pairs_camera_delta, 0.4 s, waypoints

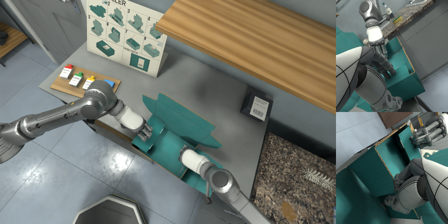R 89 191 706, 9 2 100, -88 -48 9, 0, tips 17 42 134, 24 57 135, 6 54 134, -11 53 129. L -127 93 671, 7 48 87, -88 -38 28, 49, tips 13 -18 134, 25 -84 135, 7 -83 134, -11 -84 132. Base. Camera 738, 12 -39 -91

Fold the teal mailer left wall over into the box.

R: position x=-1 y=+2 z=+4 rotation rx=-0.4 ry=-0.3 rz=-0.3 thumb thumb_x=+0 thumb_y=+32 thumb_z=-15 index index_x=-3 index_y=-21 index_z=-11 middle middle_x=+0 middle_y=-6 middle_z=-2 ring ring_x=+0 ring_y=+0 ring_z=+0 | L: position x=+3 y=+8 z=+14 rotation rx=+2.1 ry=-4.0 rz=+2.0 grip=+1 thumb thumb_x=+0 thumb_y=+0 thumb_z=+0 index index_x=+0 index_y=+0 index_z=+0 middle middle_x=+0 middle_y=-1 middle_z=+1 ring ring_x=+0 ring_y=-1 ring_z=+0 | base forward=+0 left=+0 turn_left=+0.0
